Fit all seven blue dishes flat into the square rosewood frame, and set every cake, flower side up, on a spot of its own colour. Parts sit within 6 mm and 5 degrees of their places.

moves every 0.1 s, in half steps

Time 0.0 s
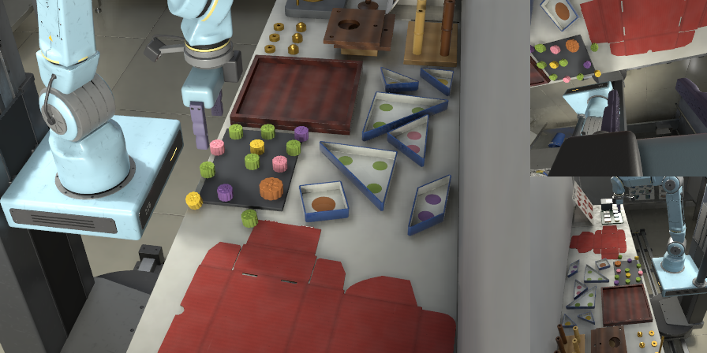C539 R471653479500600500479500402072e413591535

hold
R500504500
R500512500e500512500
R500526500e500528500
R500536500e500540500
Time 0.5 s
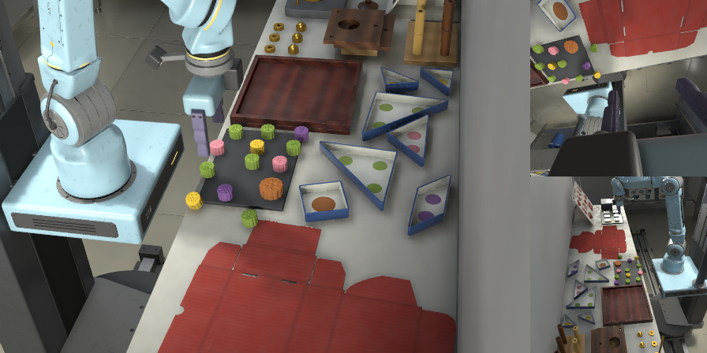C539 R471657479500600500480500402072e413594535

R500544500e500542500
R500552500e500542500
R500550500e502540499
R500540500e500540500
R500538500e500540500
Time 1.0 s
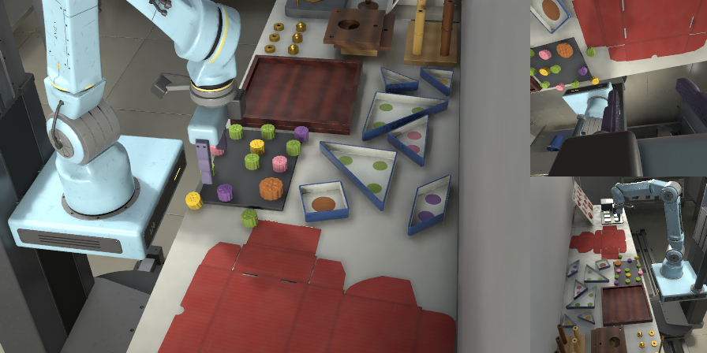C539 R471670479500600500480500402072e414606535

R500538500e500540500
R500542500e500542500
R500542500e500542500
R500538500e500540500
R500540500e500540500
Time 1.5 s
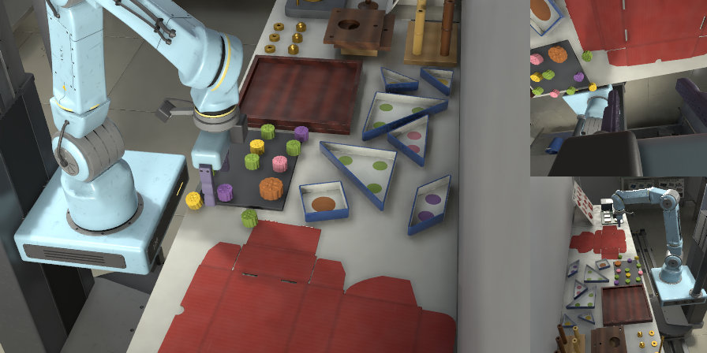C539 R471681479500600500480500402072e414617535

R500540500e500540500
R500538500e500540500
R500540500e500540500
R500538500e498540501
R500526500e498540501
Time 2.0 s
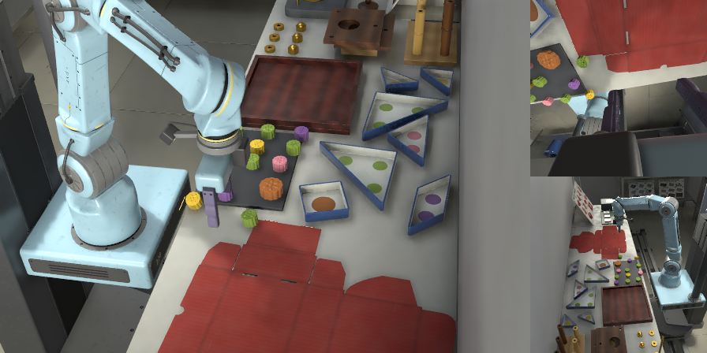C539 R471692479500600500479500402072e414628535

R500514500e498526501
hold
hold
R508492504500504500460
R521484508500512500460
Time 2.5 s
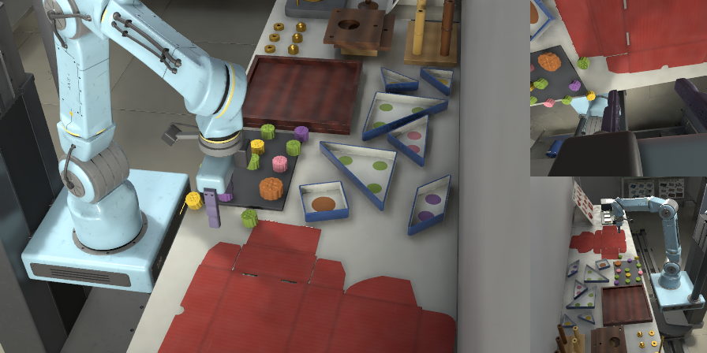C539 R472692480500600500478500402071e413631535

R550486517500530500460
R578496527500548500460
R600502535500562500465
R611502537500568500500
R614502540500570500500
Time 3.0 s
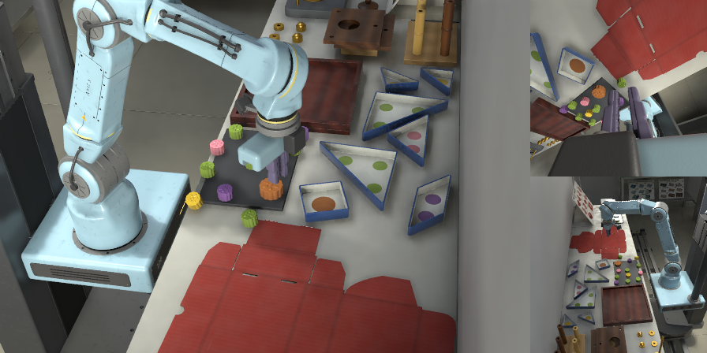C539 R497690489500600500431500428013e426635532

R617502542500572500500
R614502540502570499500
R614504538502570499500
R614510538499570498500
R616520538499568498500
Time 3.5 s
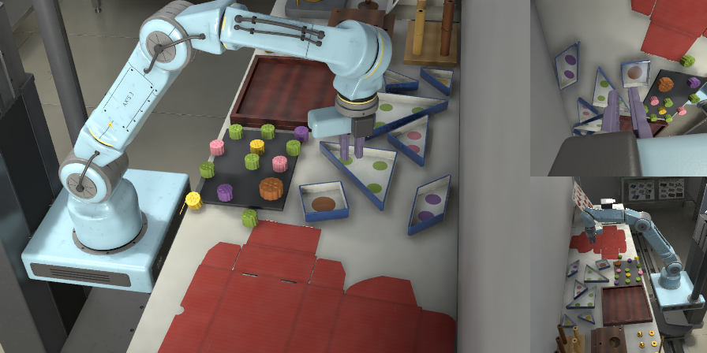C539 R529691500500600500401500487013e452647532

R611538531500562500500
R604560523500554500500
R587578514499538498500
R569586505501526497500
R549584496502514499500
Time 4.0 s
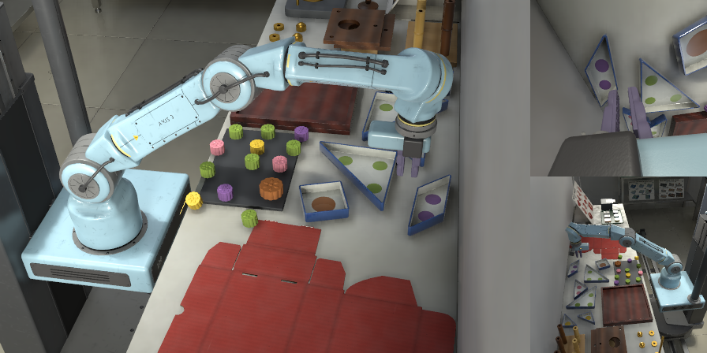C539 R553710506499600500403499526013e476669532

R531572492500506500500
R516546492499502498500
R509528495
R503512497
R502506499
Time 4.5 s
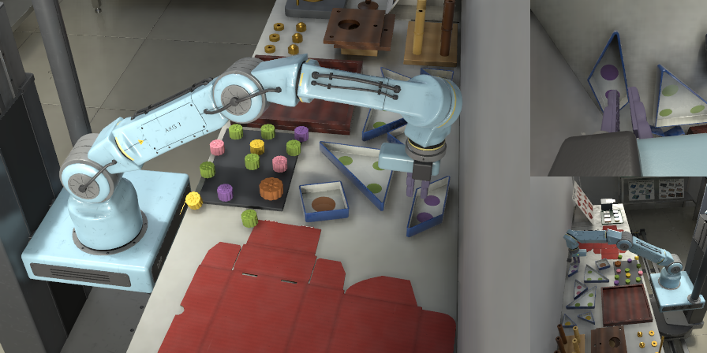C539 R557719504500600500404500527013e480675531

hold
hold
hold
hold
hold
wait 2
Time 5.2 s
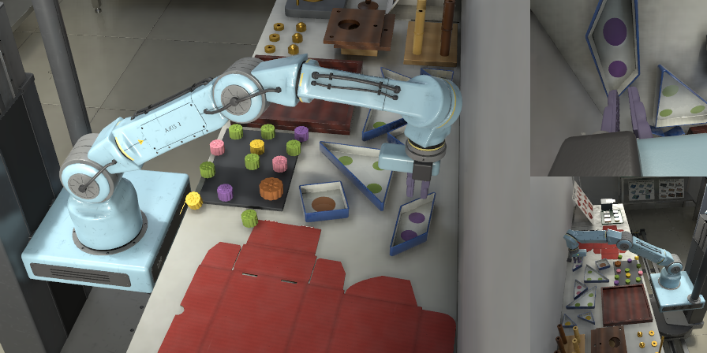C539 R557719504500600500404500527013e480675531

R492500494
R482498489500502500500
R467496482500504500500
R459498478500506500500
R467502483
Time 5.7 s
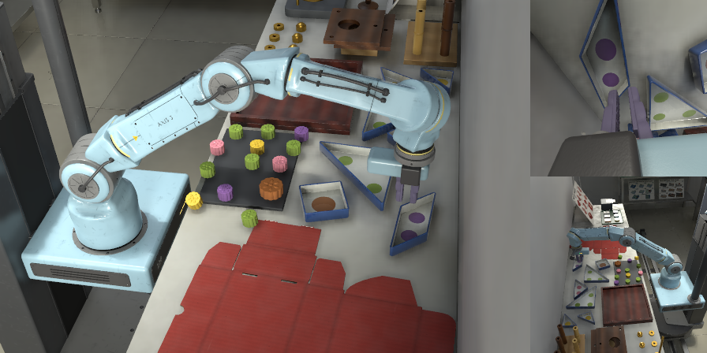C539 R550719501500600500405500530013e475668531

R482506491500502500500
R492504496
R495500497
R497500499
hold
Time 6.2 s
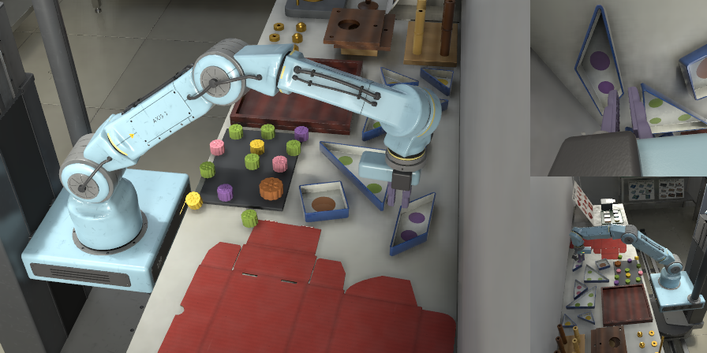C539 R547720499500600500405500531013e472665531

hold
R499508496
R497518490
R496528489
R495532491
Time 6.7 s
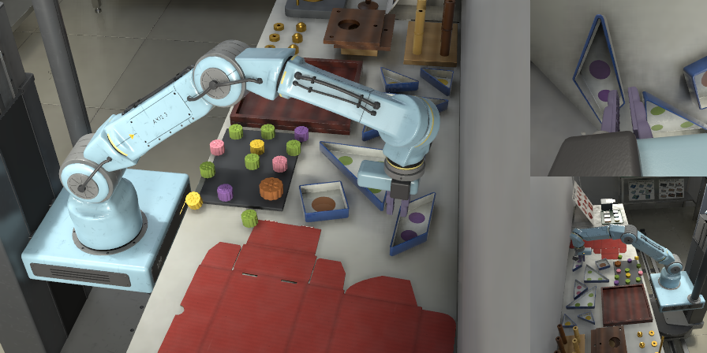C539 R547723498500600500405500531013e473666530

R497528497
R499518498
R500508500
R500504500
hold
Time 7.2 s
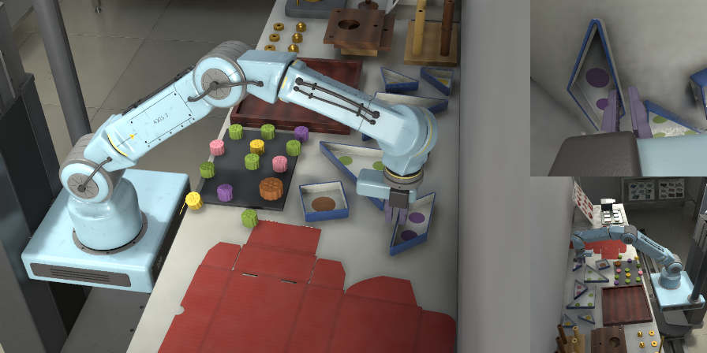C539 R546728497500600500405500531013e473666530

R500500500502500499487
hold
hold
hold
hold
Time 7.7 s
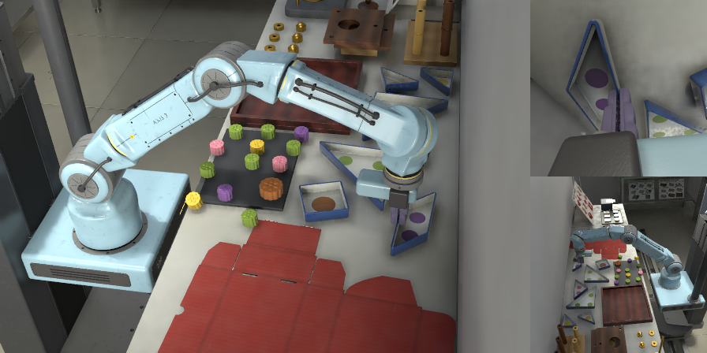C539 R546728497500600501405500531002e473666530

hold
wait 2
R500486500
R501468502
R499442504
R498424513
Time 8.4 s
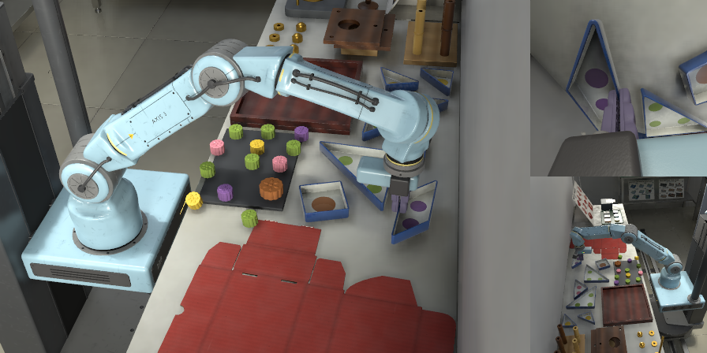C539 R546721497500600501405500531002e472665530

R490428541500498500500
R486448572
R479472597498498501500
R475490609498496501500
R475498616
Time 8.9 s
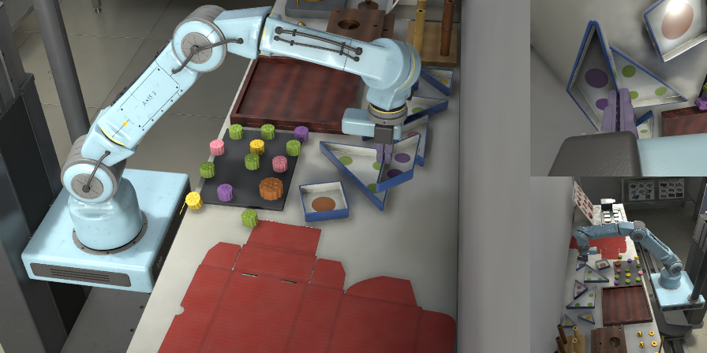C539 R541709521500600500404500528002e464655542

R476500613503498501500
R477500615503496501500
R476498613500496500500
R474498614
R474498614500498500500
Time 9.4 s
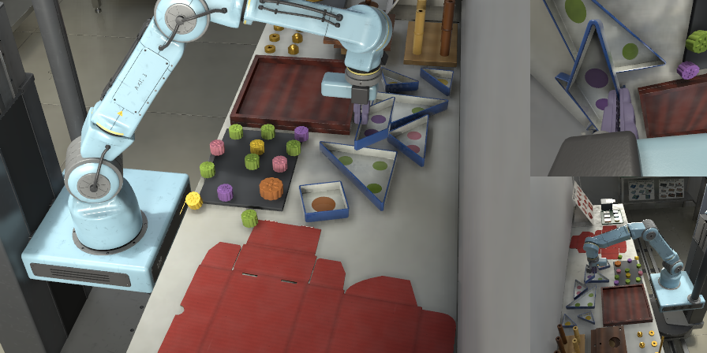C539 R534709553500600500403500526002e454647556

R474500614500496500500
R475500616500496500500
R475500616
R476500613500496500500
R476498613
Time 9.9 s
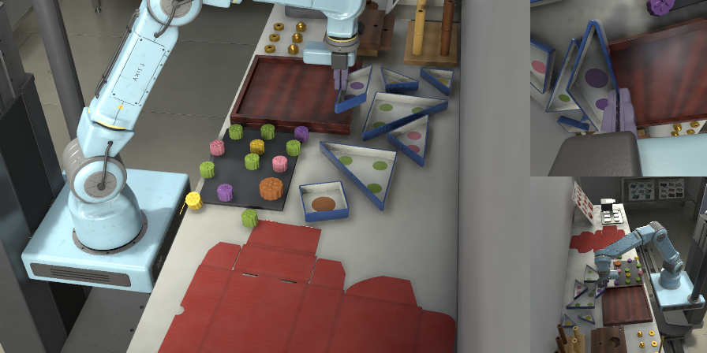C539 R526709584500600500403500522002e448645568

R476500613502498499500
R475506609502496499500
R477514598
R484532573500498500500
R492546540
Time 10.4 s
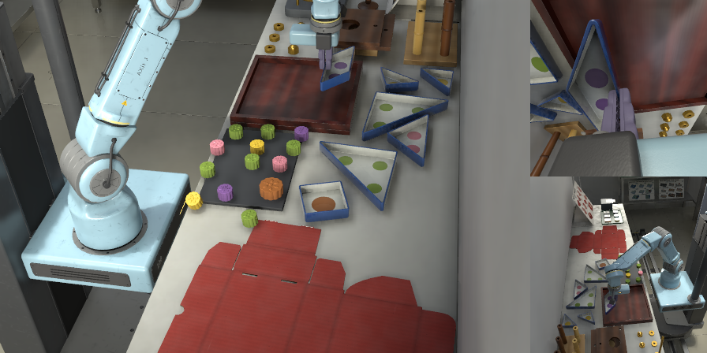C539 R520715609500600500402500520002e446647579

R497540516
R497524505
R498510501
R500504500
hold
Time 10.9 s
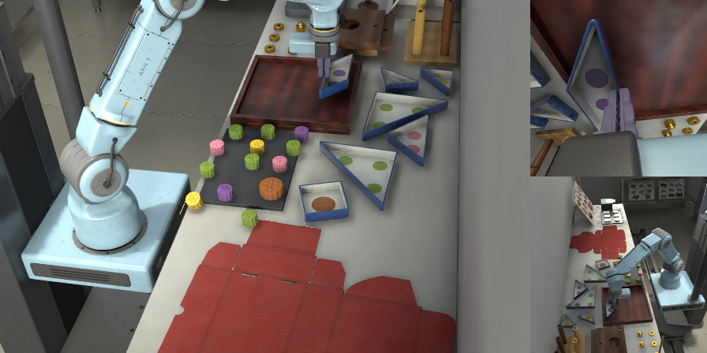C539 R520720611500600500402500520002e447648580

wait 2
R502498499
R506496498
R508496499500502500500
R506502500
R502508499
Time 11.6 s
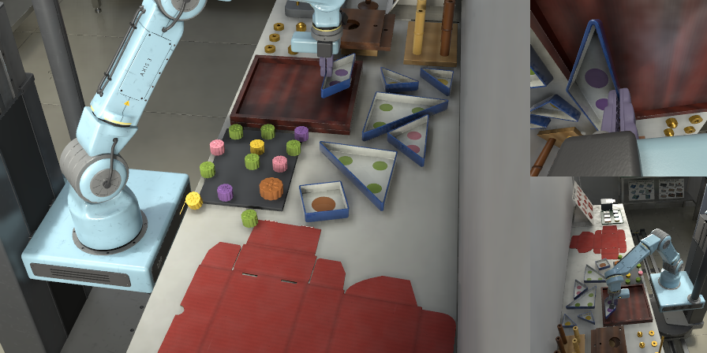C539 R521719611500600500402500521002e448649581

R500510500
R500510500
R500512500
R502512499
R504510499
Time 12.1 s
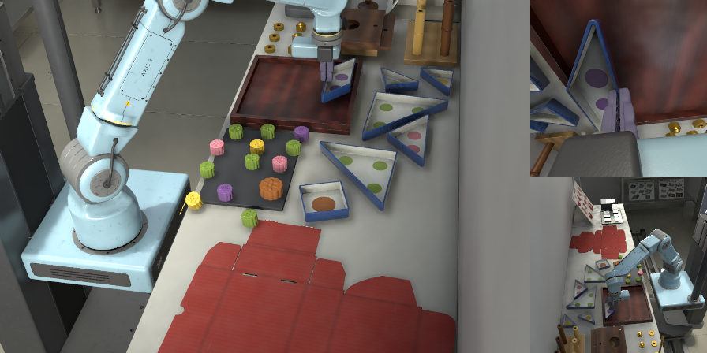C539 R522723610500600500402500521002e449650581

R504510499
R502510499
R502510499
R500508500
R500506500
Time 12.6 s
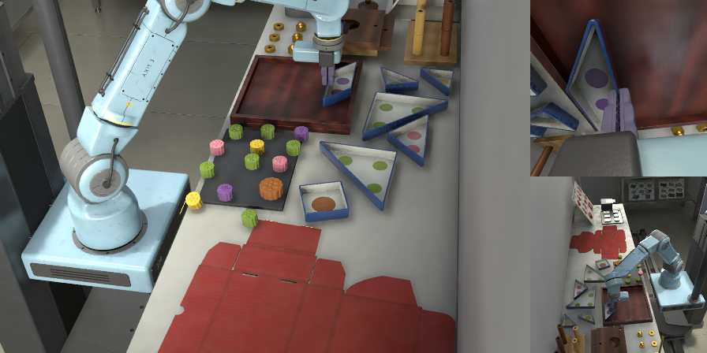C539 R522725610500600501402500521002e450650581

hold
hold
R500500500
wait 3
R500500500500500500510
hold
hold
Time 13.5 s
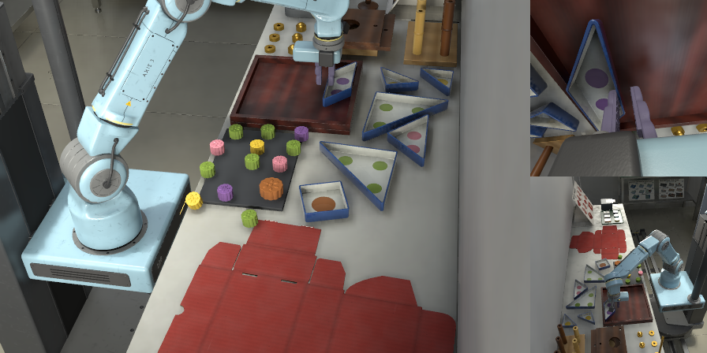C539 R522725610500600501402500521016e450650581

hold
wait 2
R502490499
R504474499500498500497
R505454490500494500500
R507444477500486500500
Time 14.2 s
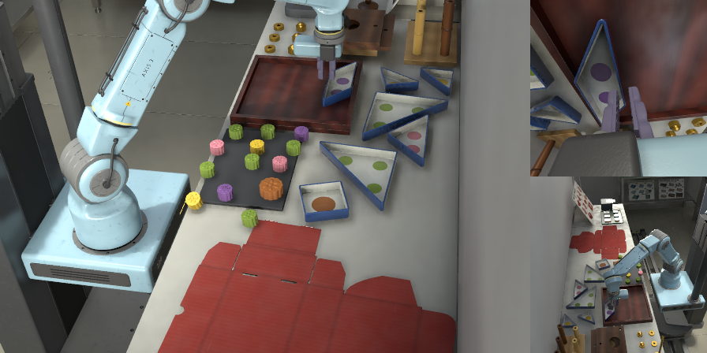C539 R523719609500600501402500519013e449649580

R511460450500466500500
R516484427498446501500
R521496411498436501500
R523500404500432500500
R523500402500430500500
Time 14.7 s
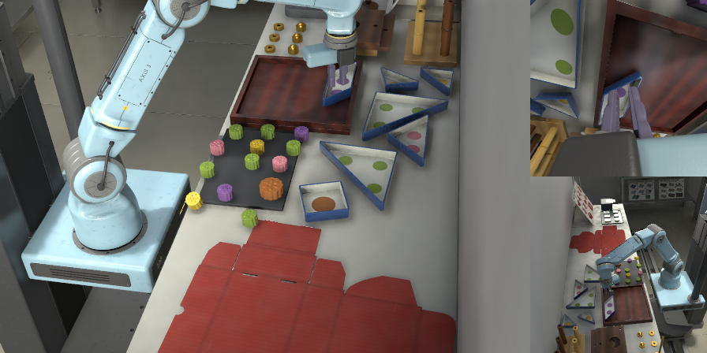C539 R528714589500600500405500470013e451647568

R523500402500430500500
R522500400500430500500
R523500402500430500500
R522500406498432501500
R521504409498436501500
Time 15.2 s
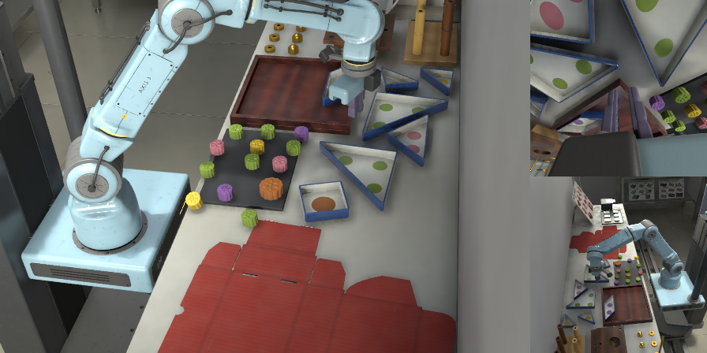C539 R534714562500600500444500417013e455648554

R517516429500448500500
R512526448499462498500
R506526473499480498500
R501522491500492500500
R500514500
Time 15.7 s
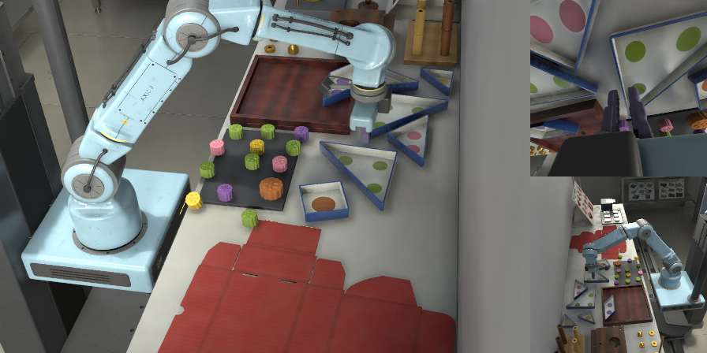C539 R537719550500600500472500404013e458650547

R500506500
hold
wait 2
R506508498
R511518496
R511528496
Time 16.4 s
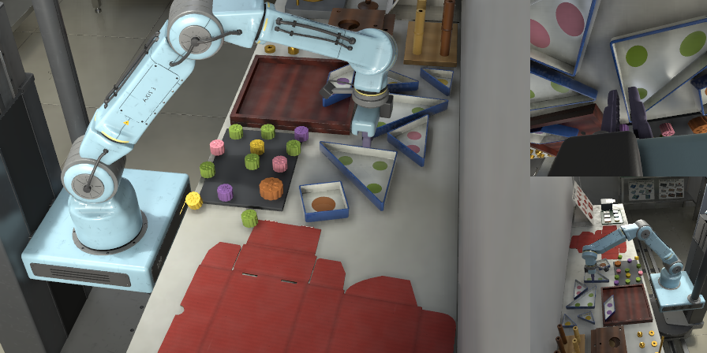C539 R538722550500600500471500404013e460651547

R510532497
R506528498
R502518499
R498508501
hold
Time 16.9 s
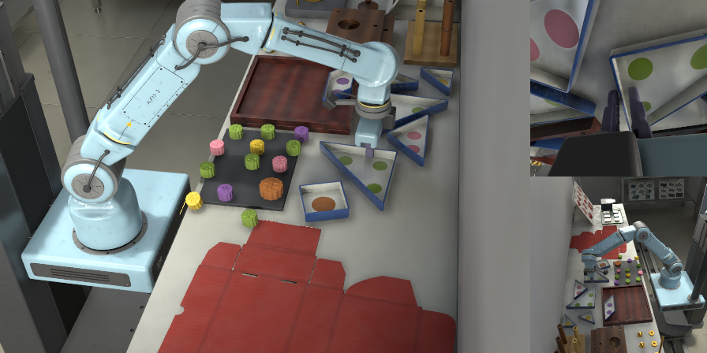C539 R540728550500600500471500404013e462653547

hold
R500500500500500500487
hold
hold
hold
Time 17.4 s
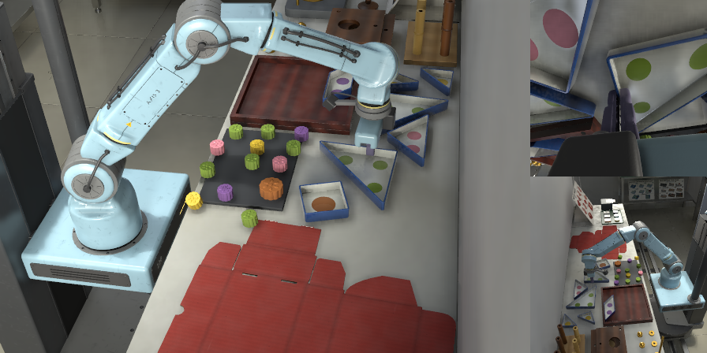C539 R540728550500600500471500404003e462653547

hold
hold
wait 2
R500486500
R501468502
R497442505500502500500
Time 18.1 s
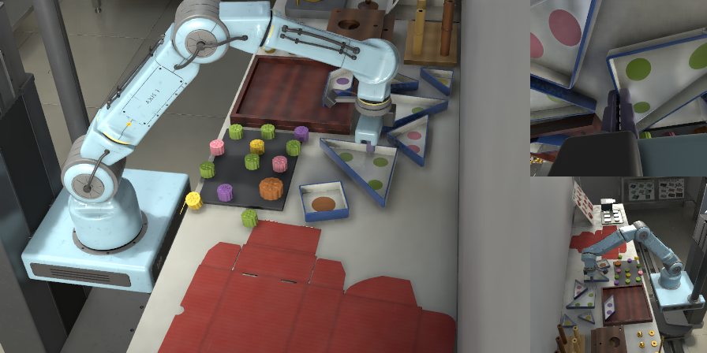C539 R540725550500600500471500404003e462652547

R494424513500504500500
R476430537500510500500
R460450566500520500500
R451476588498526501500
R445492596498528501500
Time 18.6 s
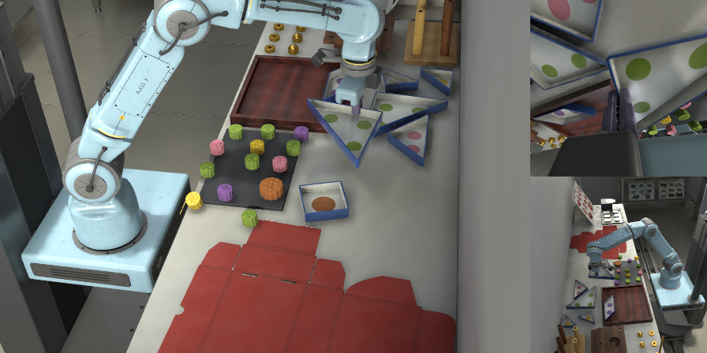C539 R532710563500600500458500409003e452646553

R441498602500528500500
R439498602501528502500
R439498602501528502500
R440498600500528500500
R440498600498530501500
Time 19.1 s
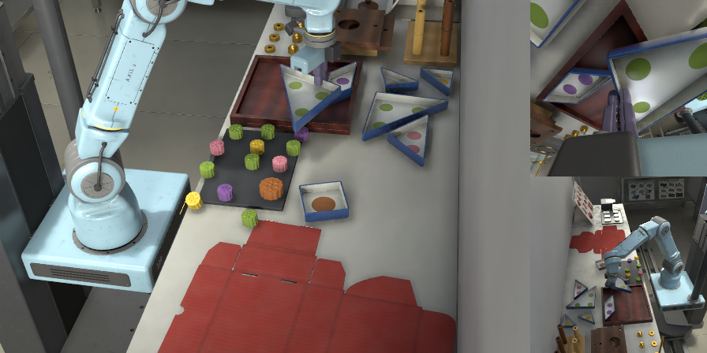C539 R516710588500600501437501423003e440640564

R440500600499530503500
R442500599501528502500
R448504591500526500500
R461520567500518500500
R473534545501512502500
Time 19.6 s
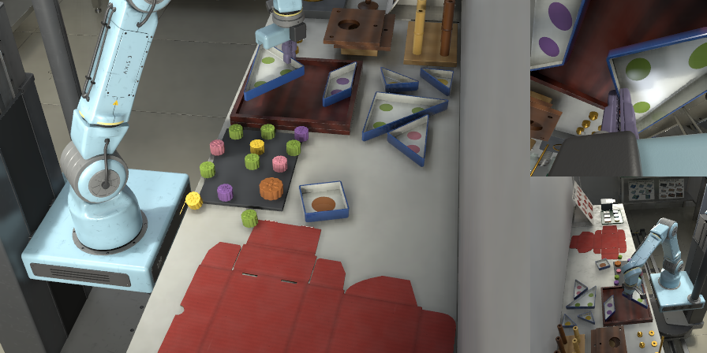C539 R500712616500600500418500443003e435639572

R487532519501506502500
R494522506
R498512501
hold
R500500500
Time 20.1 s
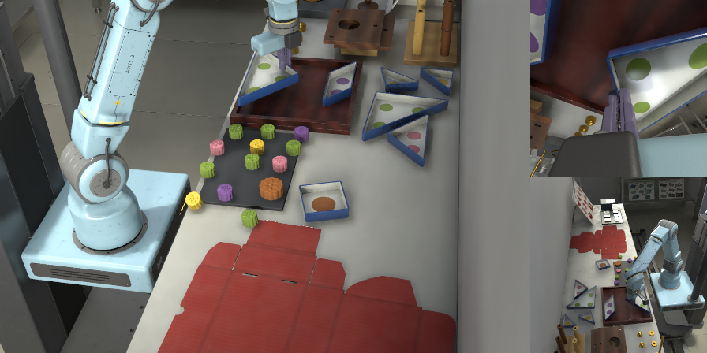C539 R498718618500600500416500445003e435640574

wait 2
R500502500
R502506499498502501500
R502508499
R500510500498500501500
R498510501
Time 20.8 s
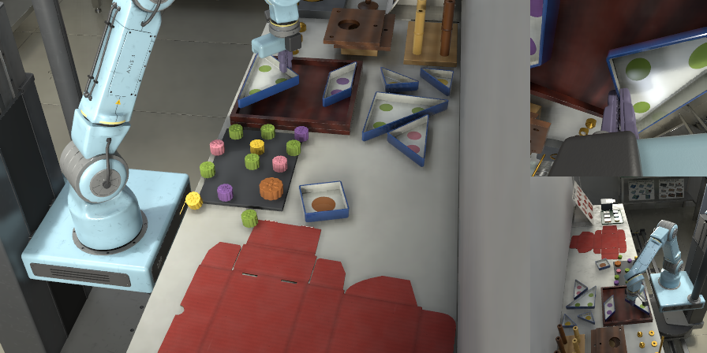C539 R498720618500600499416500446003e436641575

R500510500
R500510500
R498510501
R496510501
R496510501
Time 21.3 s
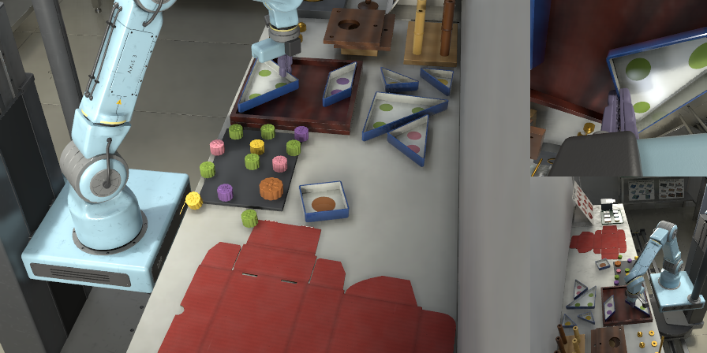C539 R498723618500600499416499446003e437641575

R496510501
R496510501
R498510501
R499508498
hold
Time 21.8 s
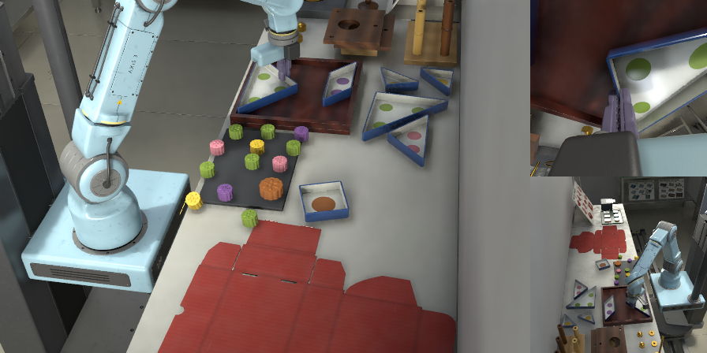C539 R497725619500600499416499446003e437641576

hold
R500500500
hold
hold
hold
R500498500
hold
hold
hold
R500500500500500500510
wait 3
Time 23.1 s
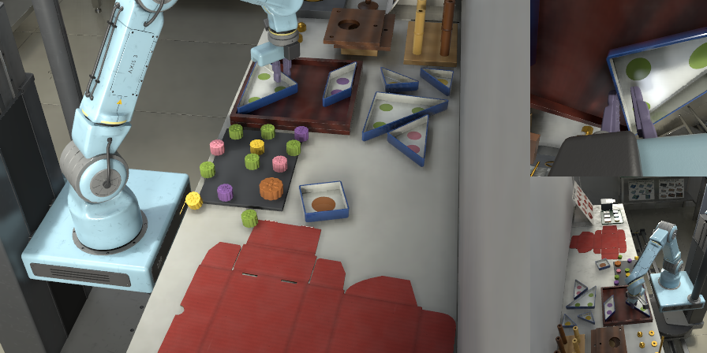C539 R497725619500600499416499446016e437641576

hold
hold
R502492499
R504478501
R508456499499500498500
R518442498501500497500
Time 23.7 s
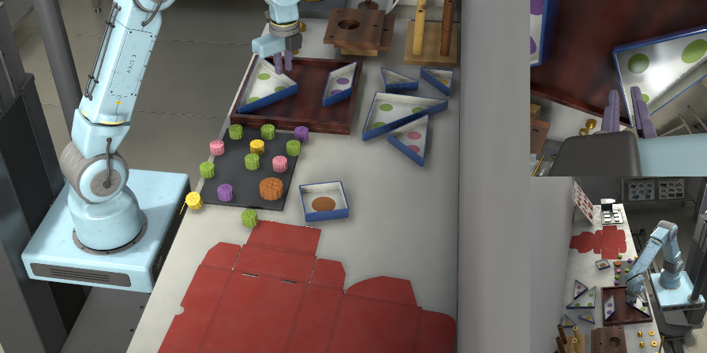C539 R499718619501600499416500446016e436641575

R545454496504502492500
R578478493507502489500
R601494492510502486500
R612498489511504484500
R616500487511504482500
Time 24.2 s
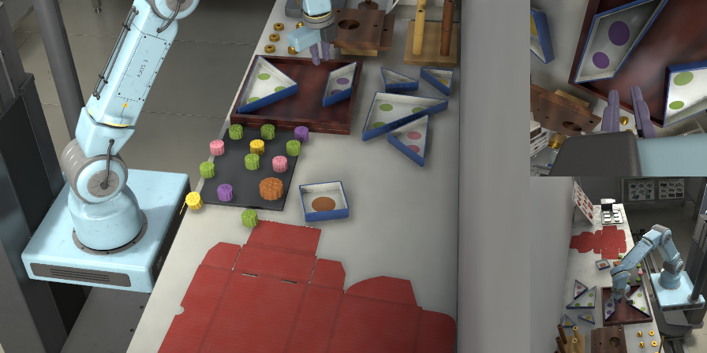C539 R523713617512599507415514449016e445645575

R618500487511502482500
R618500489512502479500
R616500489512504479500
R618500489511504482500
R618500489511504482500
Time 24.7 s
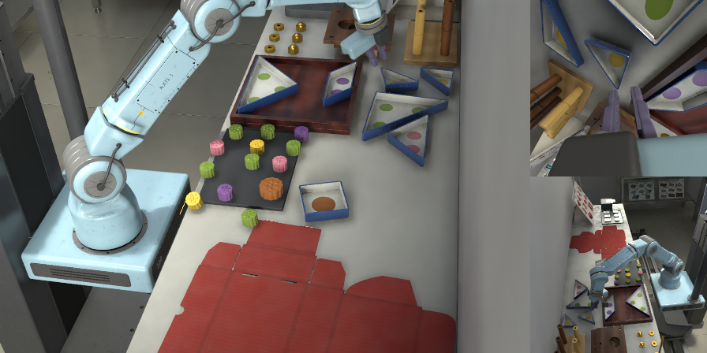C539 R556713614529594517418533453016e463659576

R613500490511502482500
R604502491509502482500
R584514492508502485500
R557524494507502489500
R530522496
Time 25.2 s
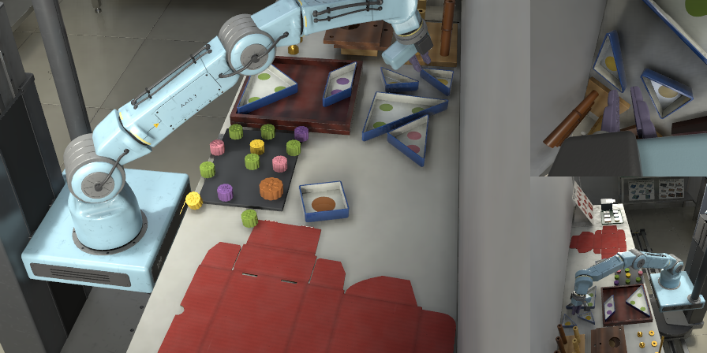C539 R578716612540589523422546458016e480678575

R513520500
R503510501499500498500
R500506500
hold
R501500502
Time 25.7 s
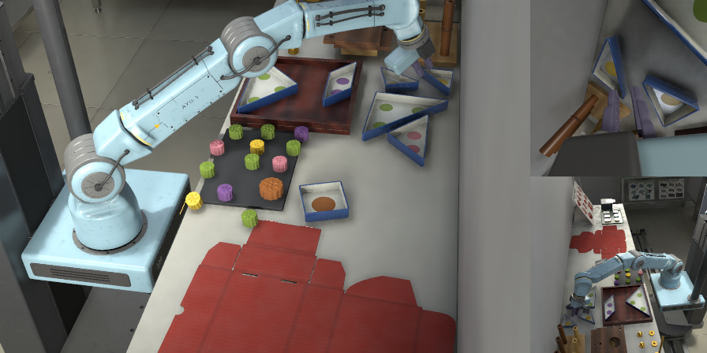C539 R579718612541588522422547458016e480679575

hold
hold
hold
R508508498
R516518497
R521528499
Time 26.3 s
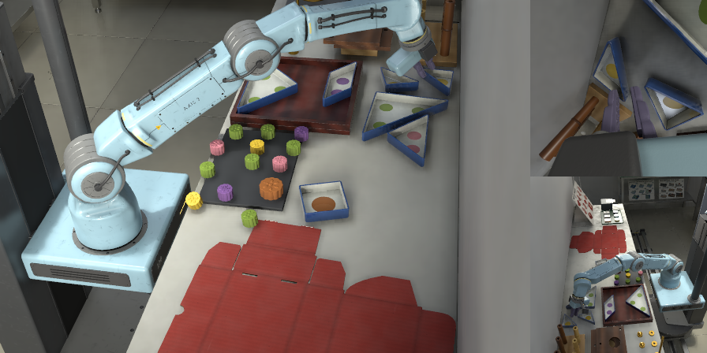C539 R580720612541588522422547458016e482682575

R521528501501502497500
R517526501
R509518503500500500500
R505508503
hold
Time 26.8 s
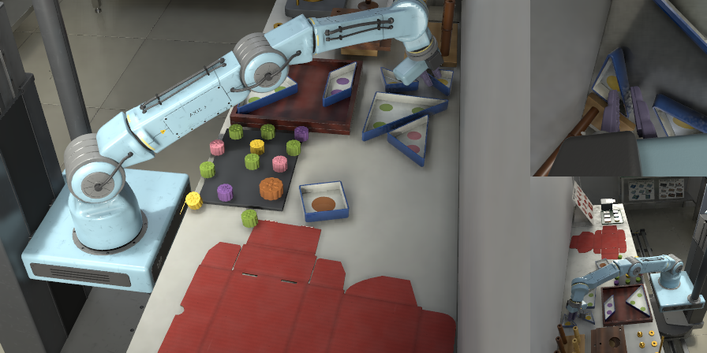C539 R584726612542588523422547459016e486689576

hold
R500502500500500500484
hold
hold
hold
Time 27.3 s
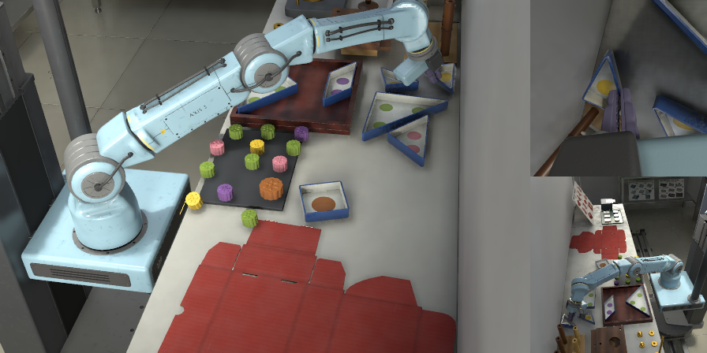C539 R584726612542588522422547459003e486689576

hold
hold
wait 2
R496484499
R489466497
R477440495500498500500
